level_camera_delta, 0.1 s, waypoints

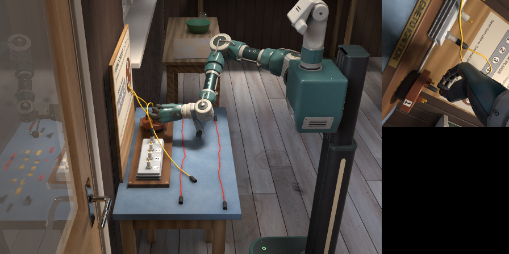R -153 885 1683, -66 17 73, -74 -1 -67, 9, tips 15 33 125, 23 57 125, 5 58 125, -10 43 56, -22 42 51. Base. Camera 1001, 0 49 87, 100 0 0

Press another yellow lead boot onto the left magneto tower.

R500504501501500500491t502516495i499492497m500493497r500500500l500500500 B500500500
